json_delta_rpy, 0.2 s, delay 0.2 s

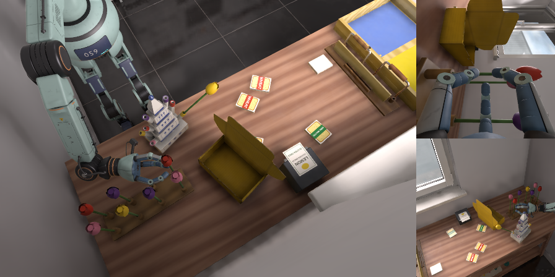R 696 18 133, 54 84 0, 42 -27 87, 28, tips 0 -22 146, 19 11 147, -18 11 146. Base. Camera 984 46 1007, -32 16 -93, 52 86 -3

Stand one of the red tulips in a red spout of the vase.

{"arm": {"position": {"x": 1.9, "y": 2.6, "z": 0.1}}}
